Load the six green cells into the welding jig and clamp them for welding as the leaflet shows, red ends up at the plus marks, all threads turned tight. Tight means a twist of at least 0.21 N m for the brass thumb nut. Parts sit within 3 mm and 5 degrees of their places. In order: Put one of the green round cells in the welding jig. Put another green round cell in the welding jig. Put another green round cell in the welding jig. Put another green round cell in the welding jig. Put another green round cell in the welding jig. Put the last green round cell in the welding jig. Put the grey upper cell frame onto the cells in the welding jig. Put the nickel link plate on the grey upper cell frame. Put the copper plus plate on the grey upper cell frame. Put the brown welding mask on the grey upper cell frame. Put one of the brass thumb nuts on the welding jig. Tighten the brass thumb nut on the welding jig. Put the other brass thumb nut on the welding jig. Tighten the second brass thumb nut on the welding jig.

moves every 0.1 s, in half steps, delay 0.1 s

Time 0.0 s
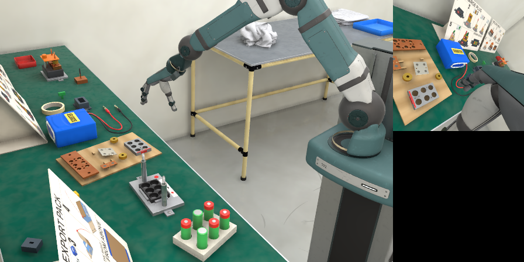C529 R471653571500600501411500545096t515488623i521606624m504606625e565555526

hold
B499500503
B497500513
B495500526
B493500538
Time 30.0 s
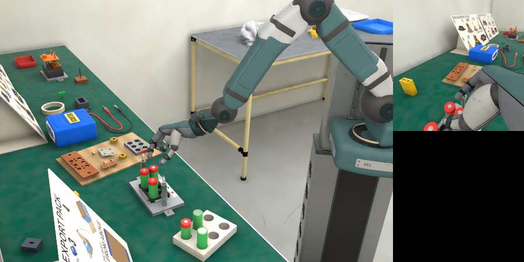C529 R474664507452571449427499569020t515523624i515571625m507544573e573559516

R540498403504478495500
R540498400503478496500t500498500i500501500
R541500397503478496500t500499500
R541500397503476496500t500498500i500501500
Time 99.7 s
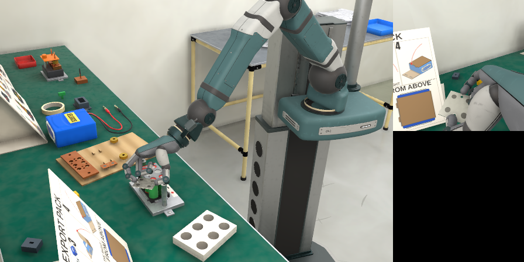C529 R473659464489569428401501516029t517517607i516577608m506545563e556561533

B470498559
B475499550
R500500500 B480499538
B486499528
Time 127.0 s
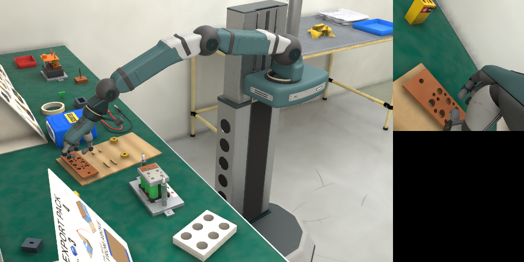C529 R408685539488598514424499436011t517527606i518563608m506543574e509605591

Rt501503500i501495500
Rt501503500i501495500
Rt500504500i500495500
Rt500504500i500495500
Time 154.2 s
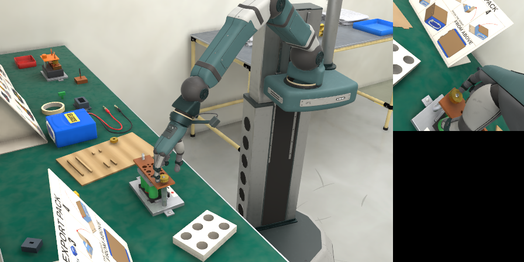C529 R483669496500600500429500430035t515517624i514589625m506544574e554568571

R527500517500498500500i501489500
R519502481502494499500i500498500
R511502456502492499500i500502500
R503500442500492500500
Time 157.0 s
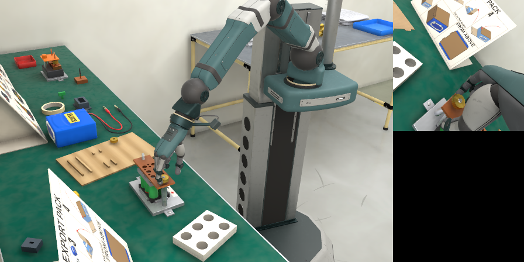C529 R483669493500600500430500429032t515517624i516584626m506544574e554570570

R520500546i501485500
R524500517i501489499
R519502481502496499500i501498500
R513500455502492499500i500502500
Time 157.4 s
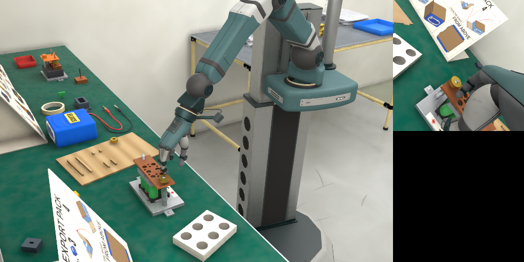C529 R486669502500600499428499430028t515517624i515575625m506544574e556565574

R503500442500492500500
R494502437500494500500i500508501
R480504454i499514502
R476502483i499513501
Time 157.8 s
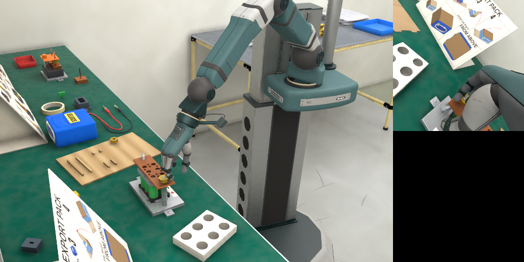C529 R488669491500600500432500427024t515517624i516569624m506544574e555569569

R481498519498504501500i500502500
R487498545498508501500i500498500
R497500558500508500500
R506502563500506500500i499492500
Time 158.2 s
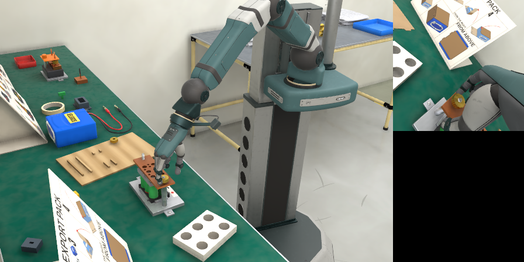C529 R483669493500600500430500429032t515517624i516585626m506544574e553570570

R520500546i500485500
R527498517i501489499
R519502481502496499500i500498500
R513502455502492499500i500502500
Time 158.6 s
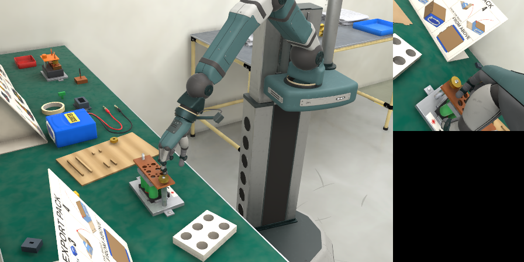C529 R487669502500600499428499430028t515517624i515575625m506544574e556564574

R503500442502492499500
R494500437500494500500i500508501
R480504454i500513501
R473502483i499514501
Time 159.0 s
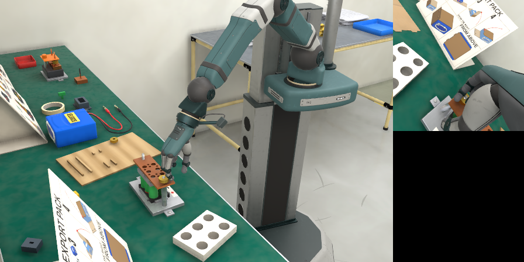C529 R488669491500600500432500427024t515517624i516569624m506544574e555569569

R481498519500504500500i500503500
R489498544500508500500i500499500
R497500558498508501500i500497500
R506502563500506500500i499491500
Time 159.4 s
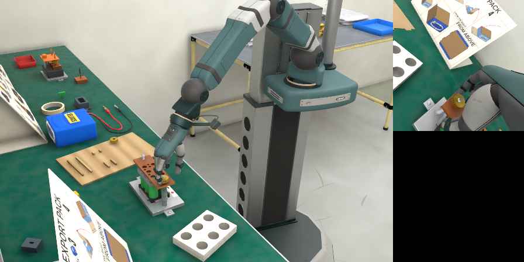C529 R484669493500600500430500429033t515517624i516585625m506544574e553570570

R520500546i500485500
R527500517i501487499
R519502481500496500500i500498500
R511502456500492500500i500502500
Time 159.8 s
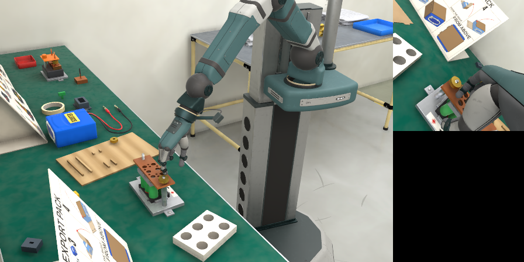C529 R487669502500600500428500430028t515517624i515575625m506544574e556565574

R504500444502492499500
R494500437500494500500i500509501
R482504453i499514502
R475502482i499514501
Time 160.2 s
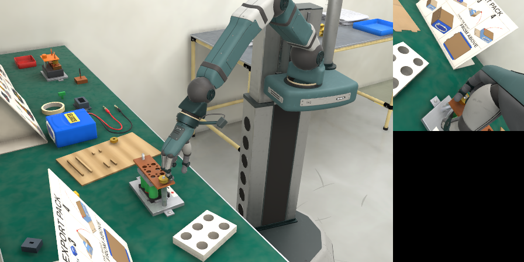C529 R488669491500600500432500427024t515517624i516568624m506544574e555569569

R481498519500504500500i500502500
R487498545500508500500i500498500
R497500558500508500500
R506502563500506500500i499491500
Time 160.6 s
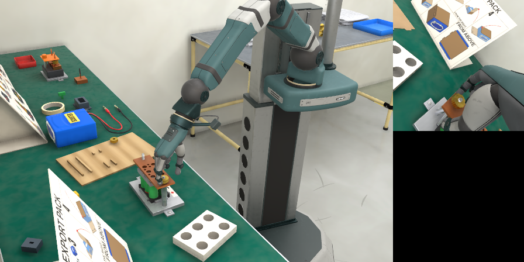C529 R484669493500600500430500429033t515517624i516585626m506544574e553570570

R518500547i501485500
R525500518i502488499
R519502481500496500500i501498500
R513502455502492499500i500502500
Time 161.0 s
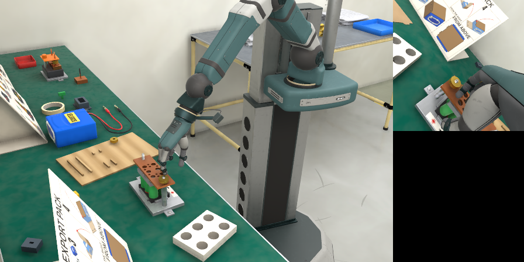C529 R486669502500600500428500431028t515517624i515575625m506544574e555565574

R503500442502492499500
R496500437500494500500i500509501
R482504453i499514502
R475502479i498513501
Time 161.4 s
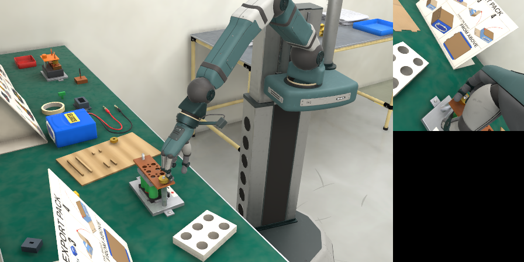C529 R488669491500600500432500427024t515517624i516569624m506544574e555569569

R487498496i499502500
Ri500498500
R499500498
hold
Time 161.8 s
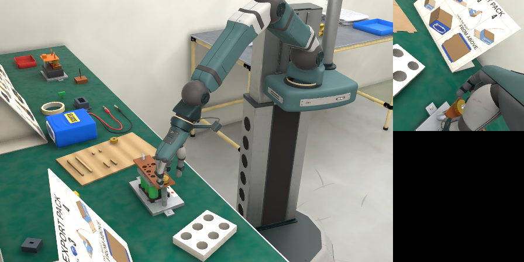C529 R485669488500600500432500427030t515517624i515579626m506544574e553572568

R498500505
R494500523500504500500
R490500546500508500500
R497500560500508500500
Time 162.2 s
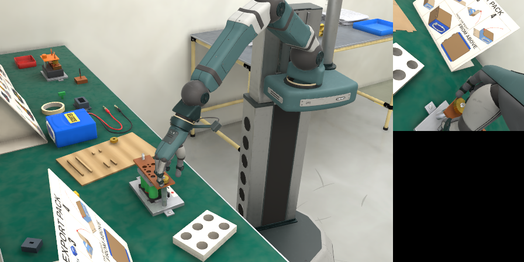C529 R484670490500600500431500428029t515517624i515578626m506544574e553571568

R506500564500506500500i499493499
R520500546i500486499
R526500516i501489499
R519502481502494499500i501498500
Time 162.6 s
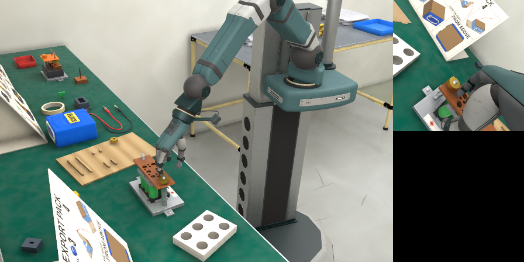C529 R485669502500600499428499431029t515517624i515578625m506544574e555565574

R513502455502492499500i500501501
R503500442500492500500i500503501
R494502437500494500500
R480504454i499514501
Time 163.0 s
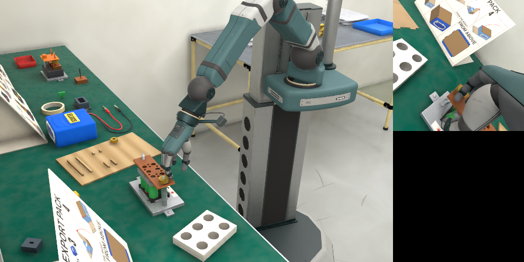C529 R488669495500600500431500427023t515517624i516566624m506544574e555567571

R475504482500502500500i499513501
R481498519498504501500i500503500
R487498545500506500500i500499500
R497500558500508500500i500497500
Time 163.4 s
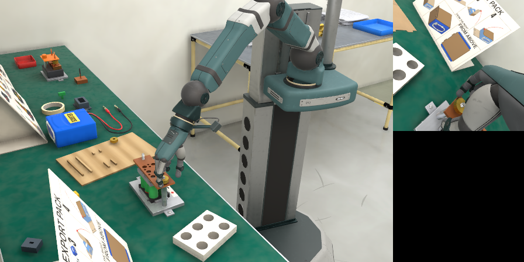C529 R484670490500600500431500428030t515517624i515581626m506544574e553571568

R506500563500508500500i499491500
R519500549i500485500
R525498518500498500500i501488499
R521502480502494499500i500498500
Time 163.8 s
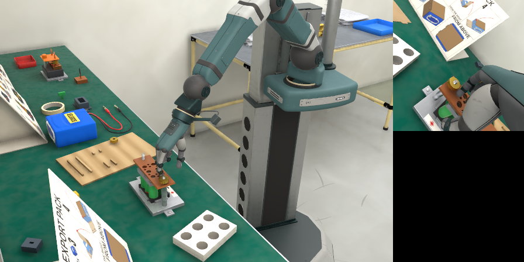C529 R485669502500600499428500431029t515517624i515578626m506544574e555566574

R513502455502492499500i500502500
R503500442500492500500
R495500435500494500500i501508501
R482506453i500514502
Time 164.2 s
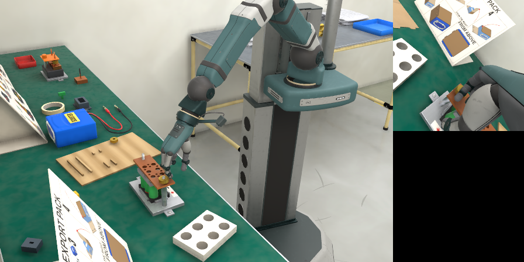C529 R488669495500600500431500427023t515517624i515566624m506544574e555567571

R473502478501498502500t500505500i499506501
R470498500504490507500t500504500i500493499
R471498506509480513500i500495500
R480500501511474517500t500505500i500496500
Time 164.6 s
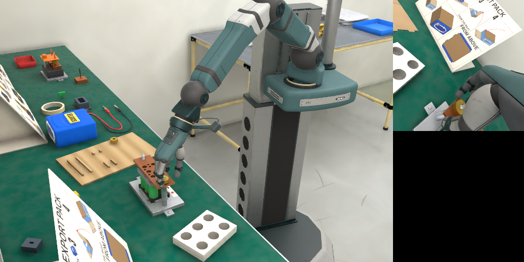C529 R483670489498600502434500425024t515520624i515575625m506544574e553573567

R494500501512472519500t501511499i501493499m500500497
R503500501512470519500t500502500i500497500m500500501
R504500500509472518500t500497500i500502500m500500501
R504502498506484511500t499494501i499505501
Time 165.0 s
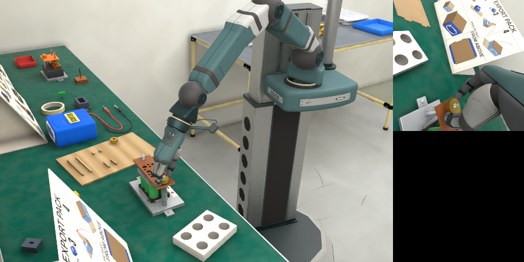C529 R480670489483598509451500413014t516527624i516568625m506544572e552573567

R502500499502494504500i499503500
hold
hold
Rt500507500i500494500
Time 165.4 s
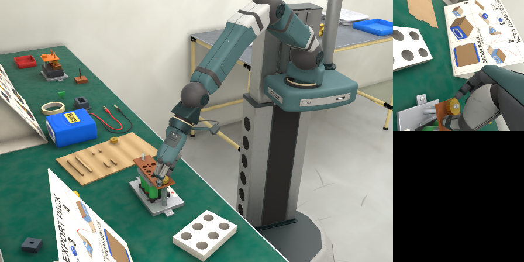C529 R480670489477597510458500409022t515521625i515572625m506544574e553573567

Ri500489500
Rt500507500i500490500
Rt500506500i500498500
Rt501507498i501493498
